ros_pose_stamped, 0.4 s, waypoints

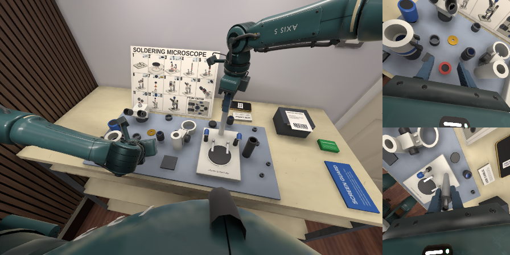R 531 -39 1029, 0 1 -100, 95 -32 0, 22. L 397 240 917, 67 24 -71, 34 -94 0, 56. Base. Head 10 46. Camera 109 14 1342, 69 12 -72, 17 -99 0
right_pose: {position: {x: 0.5310, y: -0.0387, z: 1.0294}, orientation: {x: -0.813, y: -0.582, z: -0.004, w: 0.003}}
right_gripper: {position: 0.0216}
left_pose: {position: {x: 0.3972, y: 0.2400, z: 0.9173}, orientation: {x: -0.910, y: -0.158, z: -0.378, w: 0.064}}
left_gripper: {position: 0.0565}
base: {forward: 0.0000, left: 0.0000, turn_left: 0.000}
head: {pan: 0.173, tilt: 0.802}

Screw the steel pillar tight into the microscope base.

right_pose: {position: {x: 0.5310, y: -0.0387, z: 1.0295}, orientation: {x: -0.824, y: -0.567, z: -0.005, w: 0.003}}
right_gripper: {position: 0.0356}
left_pose: {position: {x: 0.3974, y: 0.2399, z: 0.9173}, orientation: {x: -0.910, y: -0.158, z: -0.378, w: 0.064}}
base: {forward: -0.0001, left: 0.0000, turn_left: 0.000}
head: {pan: 0.171, tilt: 0.801}
